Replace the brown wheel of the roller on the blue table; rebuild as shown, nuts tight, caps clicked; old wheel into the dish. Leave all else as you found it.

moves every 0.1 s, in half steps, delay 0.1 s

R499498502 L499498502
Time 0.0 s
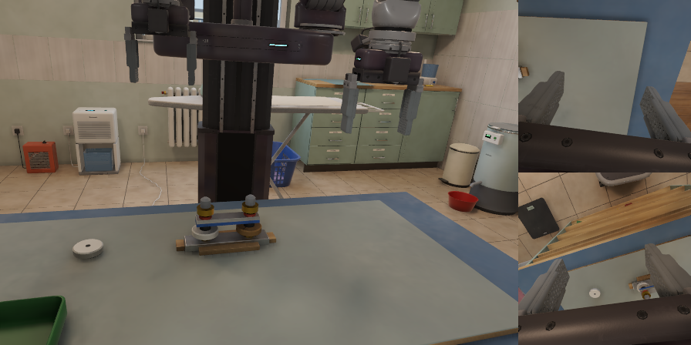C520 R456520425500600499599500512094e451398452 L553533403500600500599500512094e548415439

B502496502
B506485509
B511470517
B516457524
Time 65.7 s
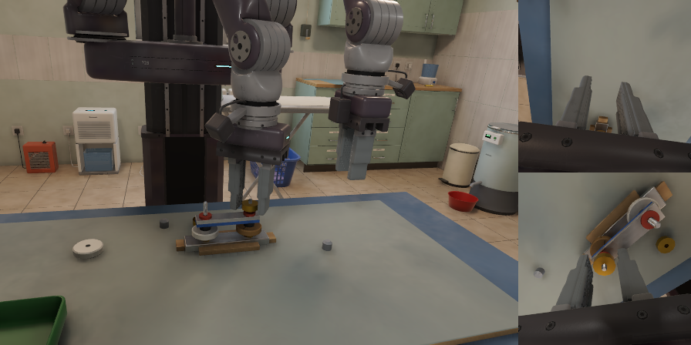C520 R501559375500600500414500551033e467451409 L541549393500600500526500403033e525439436

R499500502500624500500
R497498501500624500500
R497498501500624500500
R497498501499624502500
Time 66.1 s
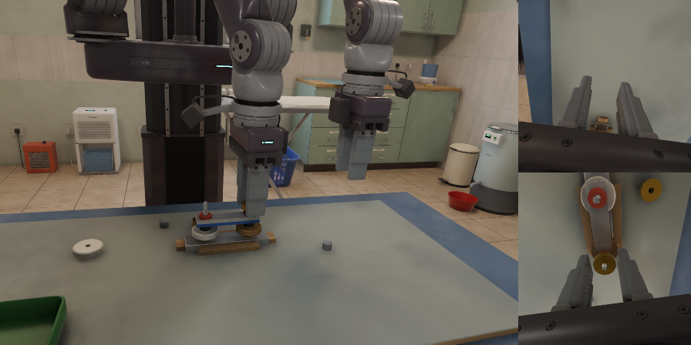C520 R501559375500600500487500599033e467451409 L541549393500600500526500403033e525439436

R497498503499624502500
R497498501498622499500
R497498501498622499500
R497498501500624500500
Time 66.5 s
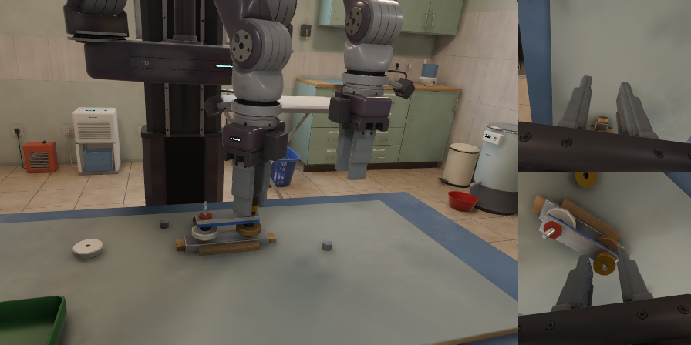C520 R501559375500600500569500572033e467451409 L541549393500600500526500403033e525439436

R499498502500624500500
R497498501500624500500
R497498501498624499500
R497498501497624501500
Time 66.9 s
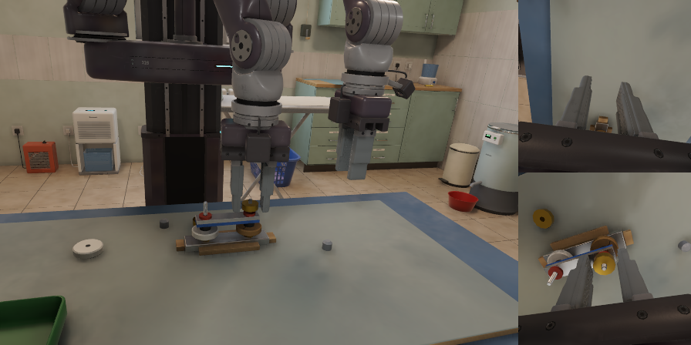C520 R501559375500600500600500491033e466451409 L541549393500600500526500403033e525439436

R498498504499622502500
R499498502500622500500
R497498501498624499500
R497498501498624499500
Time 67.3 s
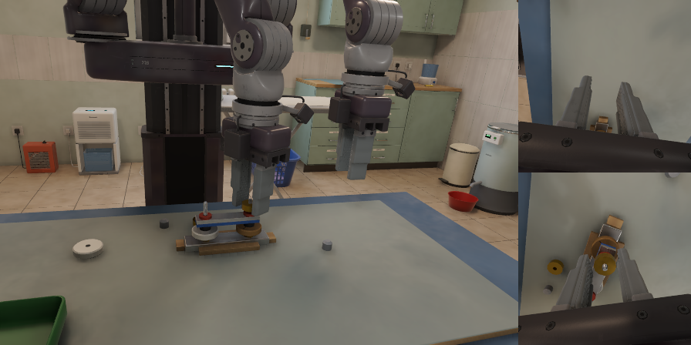C520 R501559375500600500555500417033e467451409 L541549393500600500526500403033e525439436

R497498501498614499500
R497498501500572500500
R497498501500528500500
hold
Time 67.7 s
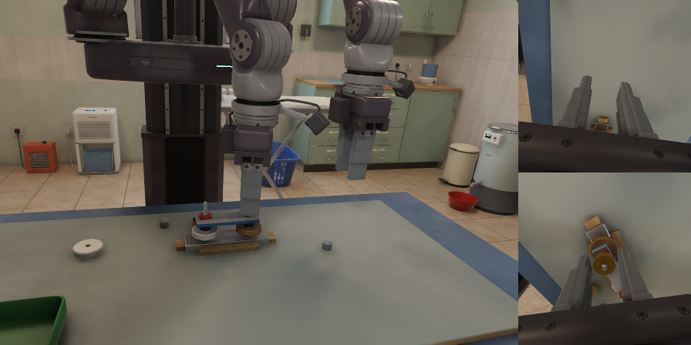C520 R501559375500600500493500400033e467451409 L541549393500600500526500403033e525439436

R499498502500500500500
hold
hold
R497498501500450500488
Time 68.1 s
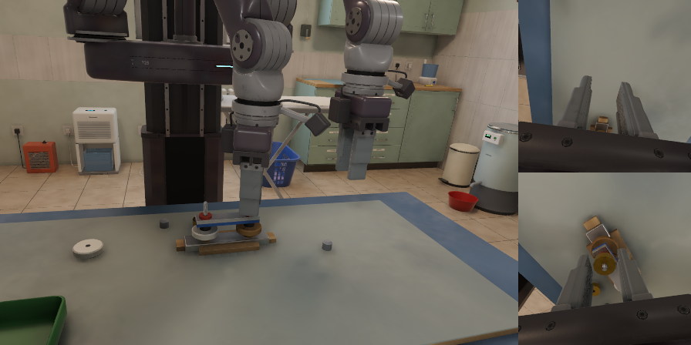C520 R501559375500600500492500400033e467452409 L541549393500600500526500403033e525439436

R497498501500400500500
R497498501501378498500
R497498501501378498500
R497498501501376498500
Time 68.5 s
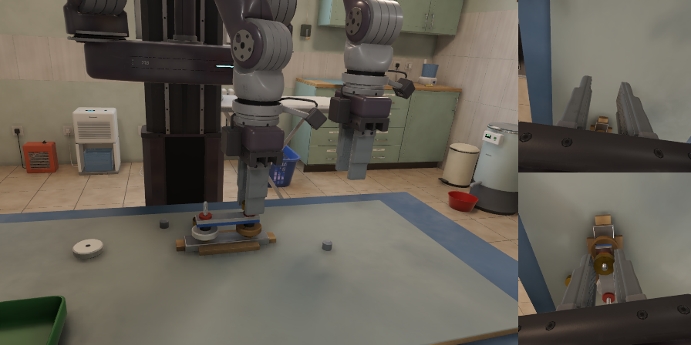C520 R501559375500600500556500417025e467451409 L541549393500600500526500403033e525439436

R497498501500376500500
R497498501500374500500
R497498501501376498500
R497498501503378499500
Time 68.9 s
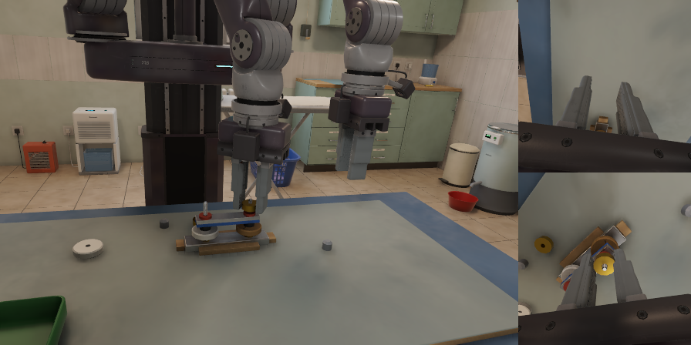C520 R501558375500600500600500493025e466451409 L541549393500600500526500403033e525439436

R497498501502376501500
R497498501500376500500
R497498501500376500500
R497498501500376500500
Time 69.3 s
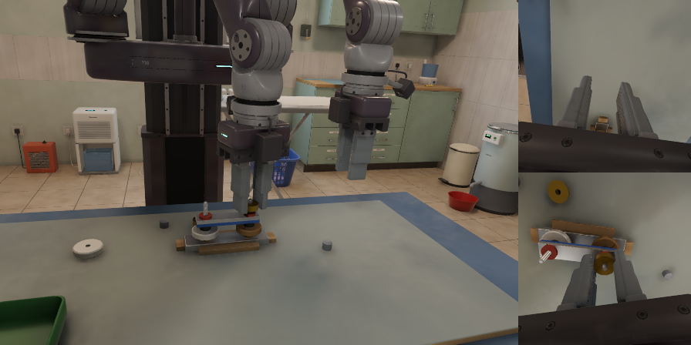C520 R501558375500600500568500573025e467451409 L541549393500600500526500403033e525439436

R499498502501376498500
R499498502501376498500
R499498502500378500500
R499498502500378500500
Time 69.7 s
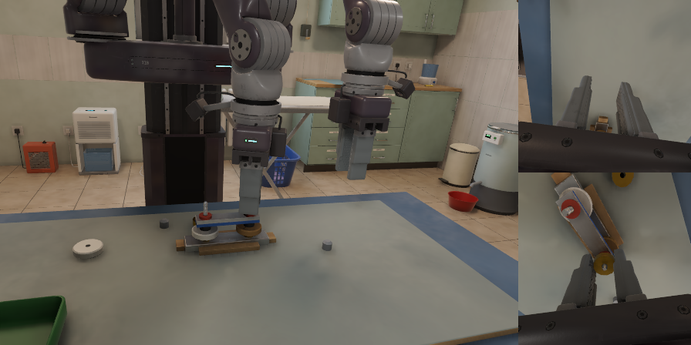C520 R501558375500600500486500599025e467451409 L541549392500600500526500403033e525439436

R498498504502376501500
R498498504503376499500
R497498503503376499500
R497498501500376500500
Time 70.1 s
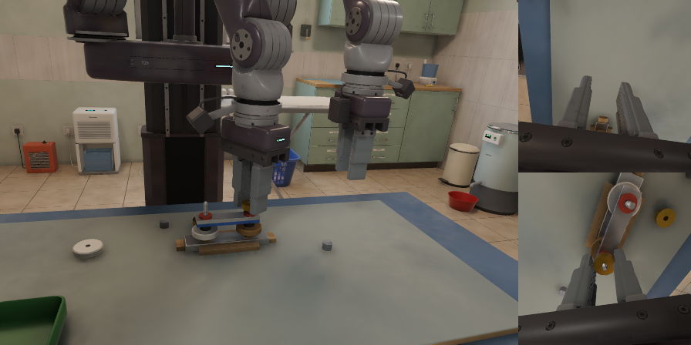C520 R501558375500600500414500551025e467451409 L541549392500600500526500403033e525439436

R497498501500378500500
R497498503501376498500
R497498503501384498500
R497498503500424500500
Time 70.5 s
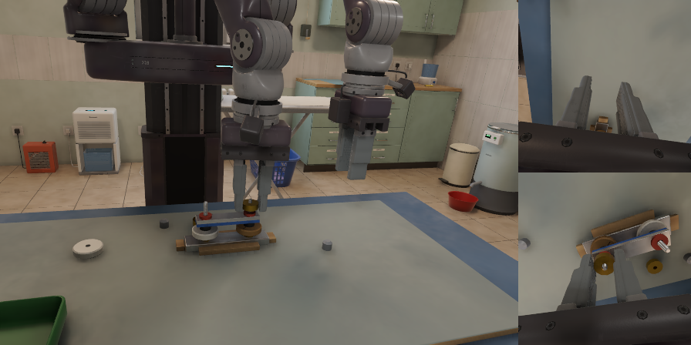C520 R501558375500600500406500465025e467451409 L541549393500600500526500403033e525439436

hold
hold
hold
R497498501500550500510
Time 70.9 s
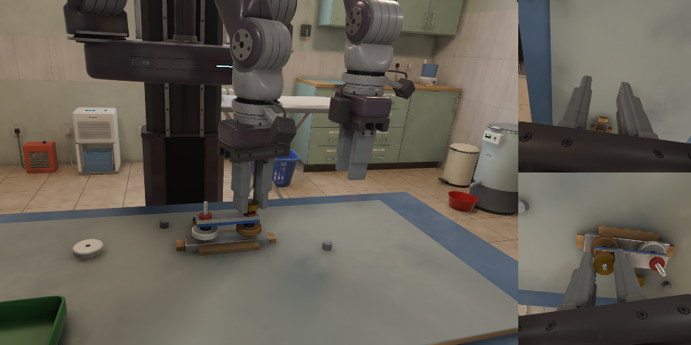C520 R501558375500600499416500445025e467451409 L541549393500600500526500403033e525439436

R497498501500600500507
R497498501500622500500
R497498501500624500500
R497498501500624500500
